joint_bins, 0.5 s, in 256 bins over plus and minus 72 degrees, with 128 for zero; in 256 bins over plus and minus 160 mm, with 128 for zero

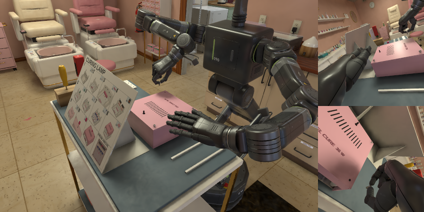R joints 112 27 -101 128 62 -100 92, 419 -103 136, 5 -31 -95, 100 2 5, 0, tips 18 35 106, 19 55 108, 6 45 64, -10 42 57, -22 41 52. L joints 79 47 -60 49 134 -88 -62, 566 295 147, -14 -50 -85, -38 82 -42, 30, tips 55 -104 74, 27 -144 97, 4 -154 102, -18 -145 98, -40 -122 85. Torso joints 240. Base. Camera 975 626 577, -52 -67 -53, -80 60 2

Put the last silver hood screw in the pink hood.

124 117 127 122 127 127 134 0 128 128 128 128 128 128 128 128 128 128 128 128 128 128 128 128 128 128 128 128 128 128 80 128 128 128 128 128 128 128 128 128 128 128 128 128 128 128 129 128 128 128
